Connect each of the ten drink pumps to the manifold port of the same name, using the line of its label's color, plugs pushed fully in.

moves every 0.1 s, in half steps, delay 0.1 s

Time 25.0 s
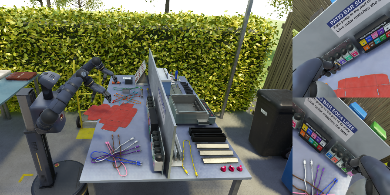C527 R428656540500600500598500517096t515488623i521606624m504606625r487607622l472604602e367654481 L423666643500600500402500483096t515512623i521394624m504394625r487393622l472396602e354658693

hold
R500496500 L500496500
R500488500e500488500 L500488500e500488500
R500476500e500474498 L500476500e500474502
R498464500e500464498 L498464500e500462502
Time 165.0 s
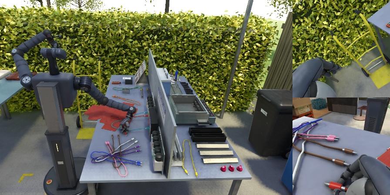C527 R463768598523579443406503466000t516537623i516559624m506544563r490542556l478541551e403725665 L277624729500600500507500400096t515512623i521394624m504394625r487393622l472396602e220615665

R524456478500482502500t502521492i504478491m500501499r500501499
R534464467497472504500t501513496i503486495r500501499l500501499
R537474464498468502500t501509497i502489496
R536484466500466500500
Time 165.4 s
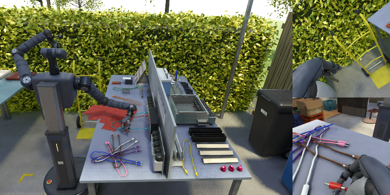C527 R467761595527579445410501456001t516537623i516560624m507545562r490543556l478542551e404726664 L277624729500600500507500400096t515512623i521394624m504394625r487393622l472396602e220615665

R536490470500464500500t501511496l500500501
R536492470498464500500
R533494471498466500500
R533494473500466500500t502513496i502487496m500500501r500500501
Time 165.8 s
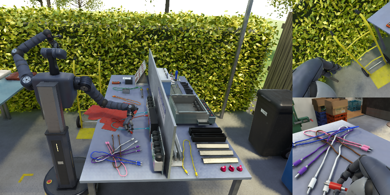C527 R476757588540579454425500434002t516535623i516560624m507546562r490543555l478543550e403729659 L277624729500600500507500400096t515512623i521394624m504394625r487393622l472396602e220615665

R533494475500464498500t501511496i501489496
R532496479500464498500
R531498483500466500500t502514495i502485495
R531498485500466498500t501511496i502489496
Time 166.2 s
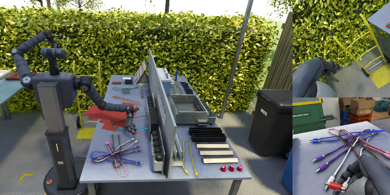C527 R484756582551579466445500417002t516535623i516560624m507545563r490543556l477542551e401732654 L277624729500600500507500400096t515512623i521394624m504394625r487393622l472396602e220615665

R528498489500466498500
R528500491498466498500t501513495i502487495
R528500493498464498500t501511496i501489496
R527502495500464498500t501513496i502488496
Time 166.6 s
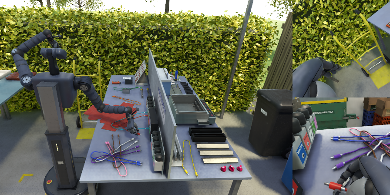C527 R491756580559578481469500405002t516535623i516559624m507545563r490543556l477542551e399736647 L277624729500600500507500400096t515512623i521394624m504394625r487393622l472396602e220615665

R530502493500466498500t502516494i503484494
R534502494498470498500t501513496i502488496
R537504496500478498500t502516494i503484494
R538504501500488498500t501511496i501489496r500500499
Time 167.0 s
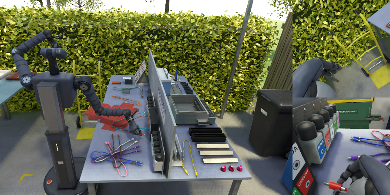C527 R499756579563577498497499400002t516535623i516559624m507545563r490543556l477542551e398739638 L277624729500600500507500400096t515512623i521394624m504394625r487393622l472396602e220615665

R526502501
R508500501500498500500
R500500500i502489496
Rt501513496i502488496
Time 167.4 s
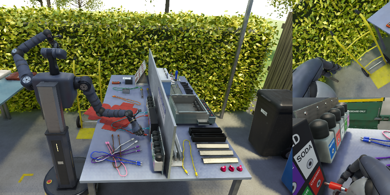C527 R505757580564577502503500400002t516535623i516559624m507545563r490543555l478542551e401738636 L277624729500600500507500400096t515512623i521394624m504394625r487393622l472396602e220615665

hold
hold
R506498501500496502500
R514496502501492504500
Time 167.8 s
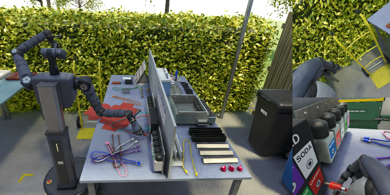C527 R505757580564577502503500400002t516535623i516560624m507545563r490543555l478542551e401738635 L277624729500600500507500400096t515512623i521394624m504394625r487393622l472396602e220615665

R518496503501492504500
R520498501
R520500501
R518498501
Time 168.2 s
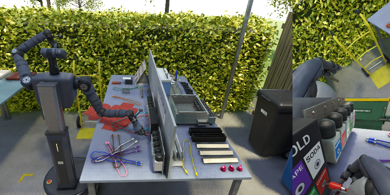C527 R508756580562579505508500400002t516535623i516560624m507545563r490543555l478542551e404738633 L277624729500600500507500400096t515512623i521394624m504394625r487393622l472396602e220615665

R512498502t502514496i502486495
R510500502t504517494i503482493
Rt505520492i504479491
R508502501t505523490i504476489
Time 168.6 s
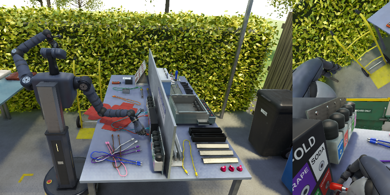C527 R510756580562579505508500400002t514536623i516560624m507545563r490543555l478542551e406737633 L276624729500600500507500400096t515512623i521394624m504394625r487393622l472396602e220615665

Rt506528487i505472486
R514500502t506529486i504470484
R520500501t506528487i503470484
R520502503
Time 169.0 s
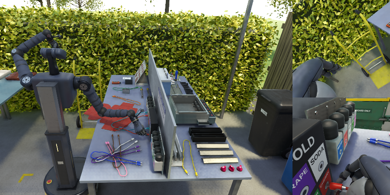C527 R510756580561579505507500400000t513537623i517559624m507546563r490543555l478542551e406737633 L276624729500600500507500400096t515512623i521394624m504394625r487393622l472396602e220615665

hold
Rt510529486i506471485
R512500502
Rt507522491i504478490
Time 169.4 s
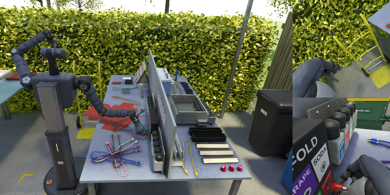C527 R511756580561579505507500400001t512537623i516559624m507546563r490543555l478542551e407737633 L276624729500600500507500400096t515512623i521394624m504394625r487393622l472396602e220615665

R506502503500502500500t502508498i501492498
R500504502500506500500t499500500i500499500
R495504503500508500500i499499500
R491506503500508500500
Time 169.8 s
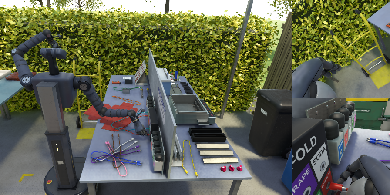C527 R511757580561579504505500400002t513535623i516560625m507546563r490543555l478542551e407737634 L277624729500600500507500400096t515512623i521394624m504394625r487393622l472396602e220615665

R492504501500506500500
Rt500503499
Ri500497499
Rt500504499
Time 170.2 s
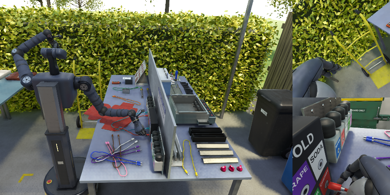C527 R510757580562579501501500400004t513534624i516561625m507546563r490543555l478542551e407736636 L277624729500600500507500400096t515512623i521394624m504394625r487393622l472396602e220615665

Rt503505499i500496499m500498511r500497511l501497509
R496498499t504517494i502484494m500498509r500497508l501497507
Rt505528488i505474488m500499504r500499504l501499503
Rt503525490i504478490m500500497r500500497l501501498
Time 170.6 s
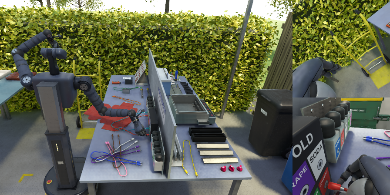C527 R510757580562579501501500400001t514535624i516560625m507543570r490540563l478540557e406736636 L277624729500600500507500400096t515512623i521394624m504394625r487393622l472396602e220615665

Rt503527488i505475488
Rt504530486i506473486m500500497r500500497l501501498
Rt504531485i506471485m500500497r500501497l500500498
R502498502500508500500m500500497l500500498
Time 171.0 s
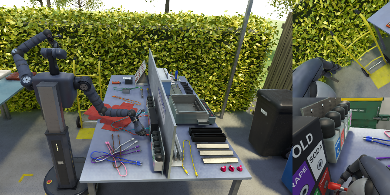C527 R510757580562579501501500400000t514536623i516559624m507544567r490541559l479541554e406736636 L277624729500600500507500400096t515512623i521394624m504394625r487393622l472396602e220615665

R505496505500516500500m500500497r500501498l500500498
R511498508500520500500t504528487i505474487m500501498r499501498l500501498
R519500509500520500500t504522490i504478490m500501498
R524500512500518498500t506525489i505475488r499501499
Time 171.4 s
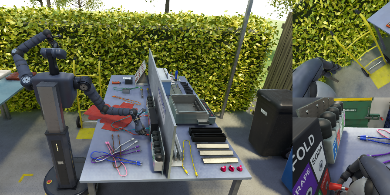C527 R511757581561579493489500401000t511537623i516559624m507544564r490542557l478541552e410734639 L277624729500600500507500400096t515512623i521394624m504394625r487393622l472396602e220615665

R528500513498514498500t507527487i505471485r500501499l500500499
R528502513t508527487i504468483
R528502513500500498500t509527487i506469485
R528502515 L508500501
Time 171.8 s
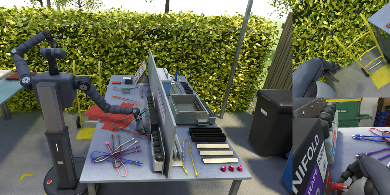C527 R512757581560579487479500402000t509540621i516562625m507545563r490543556l478542551e414731641 L276624728501600500507500400096t515512623i521394624m504394625r487393622l472396602e220615665

hold
hold
hold
R527502511
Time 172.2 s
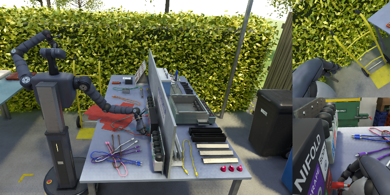C527 R513757582560579487478500402000t509543621i515565626m507545563r490543556l478542551e415731642 L276624728500600500507500400096t515512623i521394624m504394625r487393622l472396602e220615665

R523500508i507464483
L508500503
hold
hold
R506502499500488498500t509521490i507465484
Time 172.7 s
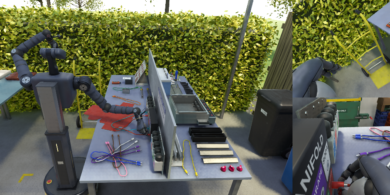C527 R513757582560579487478500402000t509544620i515565626m507545563r490543556l478542551e415731642 L276624728500600500507500400096t515512623i521394624m504394625r487393622l472396602e220615665

R492502490500482498500
R493502493i506467485
Rt505520490i505473488
R504502503t505517493i504478492r500501500
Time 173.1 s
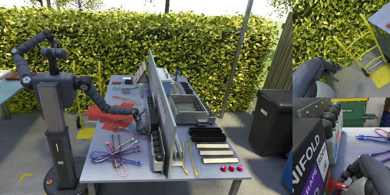C527 R512757581561579491486500401000t512540622i515562625m507545563r490543556l478542551e412733641 L277624729500600500507500400096t515512623i521394624m504394625r487393622l472396602e220615665

R511502504500502500500t503515494i502481493 L500500500
Rt504517493i503478492
Rt505520491i503475490
R510502504t506523489i505472488 L504500501
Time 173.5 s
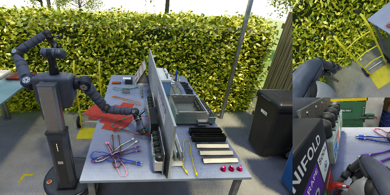C527 R512757581561579491485500401000t511540622i516563626m507545563r490543556l478542551e413732641 L276624729500600500507500400096t515512623i521394624m504394625r487393622l472396602e220615665

Rt506524489i504471487
R508502501500496500500t505518492i504478491 L502498498
R504502499500488500500t502506498i501492498
R501500494500480498500t501499500i501501500
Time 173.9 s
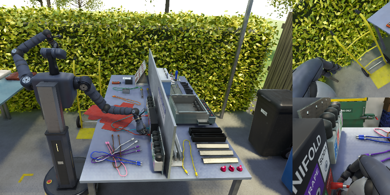C527 R513757581561579491485500401000t510541622i515563625m507545563r490543556l478542551e413732641 L276624729500600500507500400096t515512623i521394624m504394625r487393622l472396602e220615665

R500500490500476498500t501498500i501502500
R498498487500478500500t500498500i500503500
R497498491500486500500
Ri499500500
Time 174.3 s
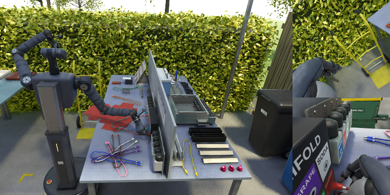C527 R512757581562579501501500400003t511536622i516565625m507545563r490543556l478542551e409735637 L277624729500600500507500400096t515512623i521394624m504394625r487393622l472396602e220615665

Ri500499500
Rt500503499
R496498497e495504493
R485482495t500504498
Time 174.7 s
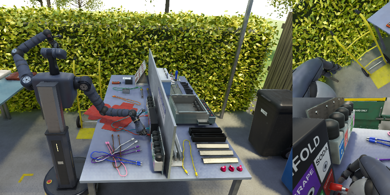C527 R512757580562579502503500400005t511535623i515565626m507545563r490543556l478542551e409735636 L277624729500600500507500400096t515512623i521394624m504394625r487393622l472396602e220615665

R471466493500496500500t500504498
R458470487500484500500
R453486480500472500500t502496501m500499505r500499502l500499501
R456498474500466500500t503493503m500499506r500498506l501498505
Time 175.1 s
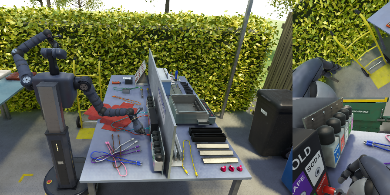C527 R506752578562579505508500400001t511538621i515565625m507545563r490543556l478542551e404738634 L277624729500600500507500400096t515512623i521394624m504394625r487393622l472396602e220615665

R460508473500464500500t503492503r500498504l501499504
R462514475500462500500r500498506l501499503
R462518475500462500500t501497501m499500502r500499505l501498503
R462518475500464500500m499500502r500499505
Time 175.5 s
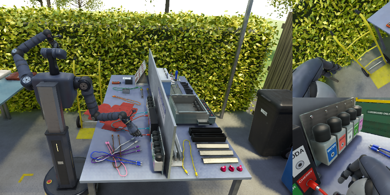C527 R497753573558579522535500406008t514531624i515565626m507543568r490541561l479540555e391742619 L277624729500600500507500400096t515512623i521394624m504394625r487393622l472396602e220615665

R461520477500464500500r500500502l500499502
R463524477500464500500m500500502r500500501l500500501e452492439
R466522476500464500500m500500502r500500501l500501501e472494463 L500500500
R469520480502468500500m500500502e485496479
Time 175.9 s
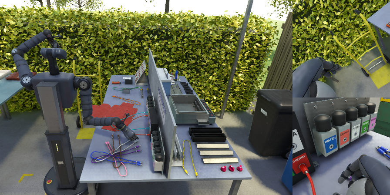C527 R488758568549579536559499420010t514529624i516565626m506543570r490540565l479538558e379742604 L277624729500600500507500400096t515512623i521394624m504394625r487393622l472396602e220615665

R476516486502476500500m500500502l500501501e492496486
R487508494500486500500m500500502l500500501e497498493
Rm500500502l500500501
hold
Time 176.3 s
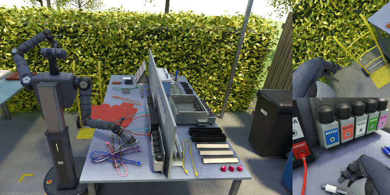C527 R483761565542579545573500432010t514529624i516565626m506543573r490540566l479539559e377741600 L277624729500600500507500400096t515512623i521394624m504394625r487393622l472396602e220615665

Rm500501501
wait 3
R502498500
hold
hold
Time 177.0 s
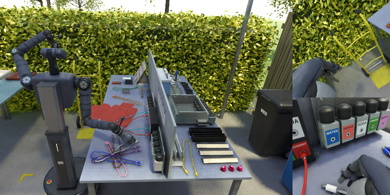C527 R483761566542579545573500432010t514529624i516565626m506544574r490540566l478539559e377741600 L277624729500600500507500400096t515512623i521394624m504394625r487393622l472396602e220615665

hold
R514510502502500500500e520502512
R525520506504500501500e532502512
R521524506504500503500e521500506
R508524501e508500503
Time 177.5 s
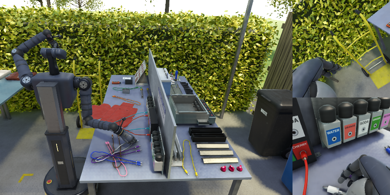C527 R486763566541579546573501432010t514529624i516565626m506544574r490540566l478539559e381741602 L277624729500600500507500400096t515512623i521394624m504394625r487393622l472396602e220615665

R500522500
R498520500
hold
R500504500
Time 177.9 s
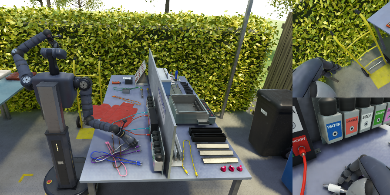C527 R487768567541579547573502432010t515529624i516565626m506544574r490540566l478539559e382741602 L277624729500600500507500400096t515512623i521394624m504394625r487393622l472396602e220615665

R500504500t500499500i499500500
hold
Rt500504500i500496500
Ri500495500
Rt500505500i500495500
Rt500505500i501494500
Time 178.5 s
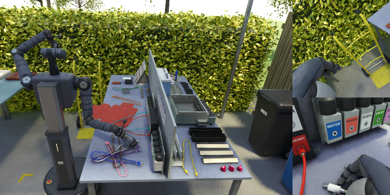C527 R487768566541579546573502432007t515531624i516563626m506544574r490540566l478539559e382741602 L277624729500600500507500400096t515512623i521394624m504394625r487393622l472396602e220615665

Ri501494500
Rt500501499i500498499
Rt501513495i502486494m500500498r500500498l501500499
Rt502525489i504475488m500500497r500500497l501500497
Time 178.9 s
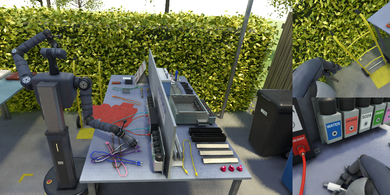C527 R487768566541579546573502432003t516534625i516559626m506544574r490540566l478539559e382741602 L277624729500600500507500400096t515512623i521394624m504394625r487393622l472396602e220615665

Rt504534484i507468483
Ri506469483m500500497r500500497
Rm500500497r500500497l501501497
Rm500500497
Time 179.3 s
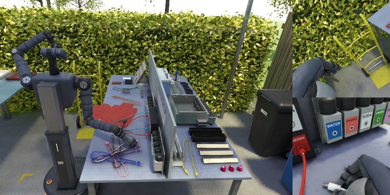C527 R487768566541579546573502432000t516536624i516557625m506544571r490540563l479539557e382741602 L277624729500600500507500400096t515512623i521394624m504394625r487393622l472396602e220615665

Rm500500497r500500497
R500498500m500500497r500500497l500500498
R500476500500506500500
R496450497500514500500t503529487i506472486m500500497r500501497l500500498
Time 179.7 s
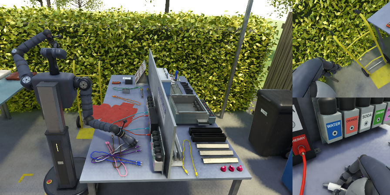C527 R487768567541579547573502432000t516536624i516557625m506544567r491540560l479540554e382741602 L277624729500600500507500400096t515512623i521394624m504394625r487393622l472396602e220615665

R485436481500522500500t502521492i504479491m500500497l500501498
R470440460500528500500t501514495i502486495
R462462439498530500500m500500497r499501499
R461486420498528500500m500501498l500501499e498500498
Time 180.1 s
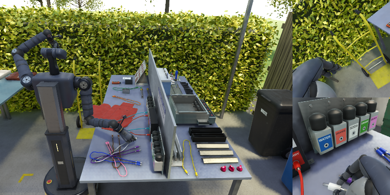C527 R484756562548579539562502421001t515535624i516558625m507544564r491541557l479540551e382742605 L277624729500600500507500400096t515512623i521394624m504394625r487393622l472396602e220615665

R475496410500528500500r499501499
R492498407500528502500
R508496410498528502500
R523496417498530500500r500502500
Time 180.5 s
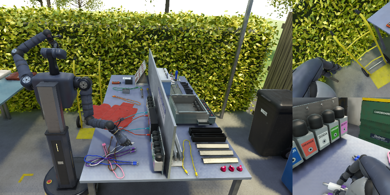C527 R478754542555579528543502410001t515535624i516558625m507545562r490542556l478541551e384741602 L277624729500600500507500400096t515512623i521394624m504394625r487393622l472396602e220615665

R552498436498530500500t502518494i504481493
R577500457498530502500t502521492i504478491e577478487
R590500473498528502500t503525490i505475489e568472473
R593498480498526500500t503528487i502473486e558468461
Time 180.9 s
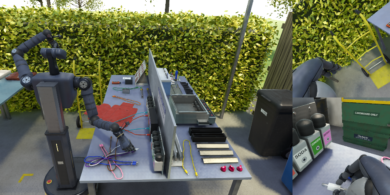C527 R489753527559579514522501402001t515535624i519557626m507545562r490543556l478541550e398737597 L277624729500600500507500400096t515512623i521394624m504394625r487393622l472396602e220615665

R582498484498524500500t505531485i505471484e548466460
R563498487498518500500t505533484i507469483e539468464
R534498494498510500500t505532484i506469483e522482479
Rt504529486i505472485
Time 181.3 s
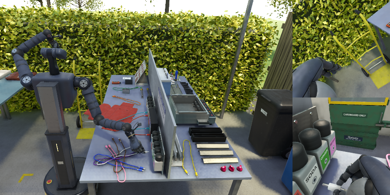C527 R505753523561580504506500400000t515536624i516557625m507545562r490543556l478541550e409730589 L277624729500600500507500400096t515512623i521394624m504394625r487393622l472396602e220615665

Rt503521491i504480491r500500499l500501500
R500500500t502514495i502486495
hold
hold
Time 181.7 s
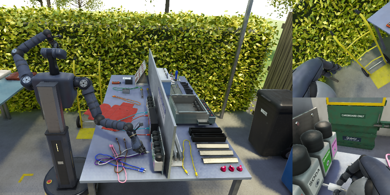C527 R508753523561579501503500400001t515536624i516557625m507545562r490543556l478542550e409730588 L277624729500600500507500400096t515512623i521394624m504394625r487393622l472396602e220615665

hold
hold
R508498499500496502500
R516498499501494504500
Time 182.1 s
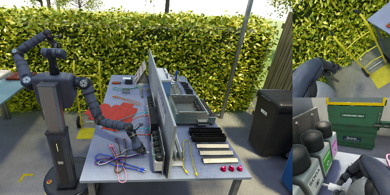C527 R508753523561580502503500400001t515535624i516558625m507545562r490543555l478542550e410729588 L277624729500600500507500400096t515512623i521394624m504394625r487393622l472396602e220615665

R520498499
R518500501500498502500
R518498501
R518498501
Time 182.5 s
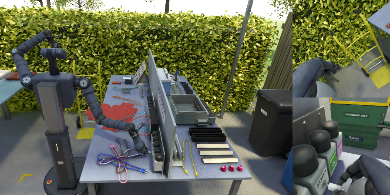C527 R512753523559581504506500400001t515535624i516558625m507545562r490543555l478542550e413727586 L277624729500600500507500400096t515512623i521394624m504394625r487393622l472396602e220615665

Rt504516494i503484493
Rt506519493i504480491
Rt506522491i504477489
Rt506526489i504474487
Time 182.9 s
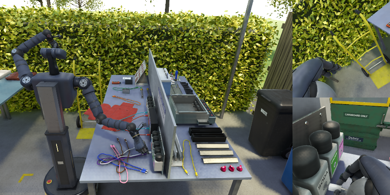C527 R513753522558581503506500400001t514536624i518558625m507545562r490543555l478542550e414726586 L276624729500600500507500400096t515512623i521394624m504394625r487393622l472396602e220615665

Rt506529487i503471485
R510498504500498498500t507532485i504469483
R501498504
R493498503t508532484i506470484
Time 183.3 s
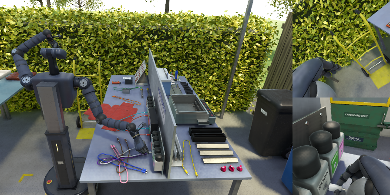C527 R513753522558581504506500400000t514536624i516557625m507545562r490543555l478542550e414726586 L277624729500600500507500400096t515512623i521394624m504394625r487393622l472396602e220615665

R488500500
R484500499t506529486i506473486
R486500500t504521491i503480491
Rt503513495i502487495
